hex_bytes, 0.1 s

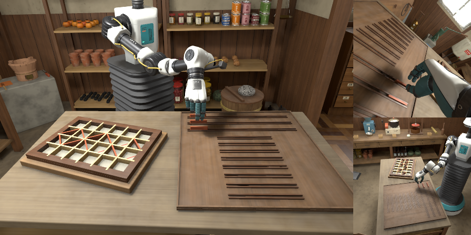R 76 457 807, 0 100 0, -3 0 -100, 12, tips 15 32 125, 21 59 125, 5 59 125, -9 38 59, -21 38 54. Base. Camera 531, -1 50 87, 100 3 0

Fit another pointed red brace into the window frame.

8007FB858800800800DF5800800800800800800800800800800800800800800800800800800
